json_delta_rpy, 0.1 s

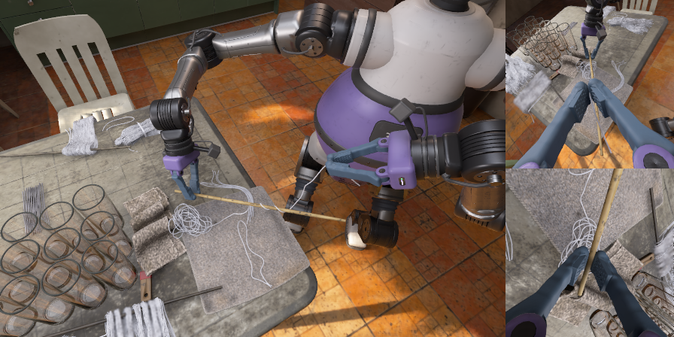R 425 -470 111, 35 25 -90, 94 -13 33, 5. L 425 -165 342, -3 -87 -49, -100 4 0, 0. Camera 758 -228 725, -59 -15 -80, -27 96 2

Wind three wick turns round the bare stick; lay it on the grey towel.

{"right": {"grip": 0.00}, "left": {"position": {"x": 22.8, "y": 0.6, "z": -6.5}}}
